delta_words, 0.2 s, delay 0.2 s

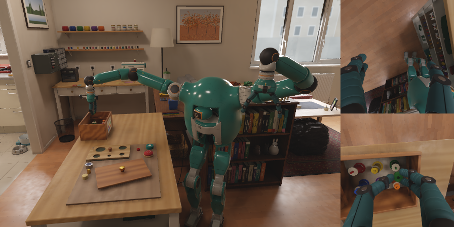R -559 529 1496, -7 99 13, -7 -14 99, 11, tips 0 -15 145, 12 12 147, -12 14 146. L 395 327 911, 0 100 0, -91 0 42, 126, tips 0 75 145, 12 -74 147, -12 -74 147. Base. Camera 662, 0 34 94, 100 1 0

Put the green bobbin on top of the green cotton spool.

R left 2 down 38 away 1 tipleft 1 close 11t500507497i500495498m500494498 L right 0 B500500500
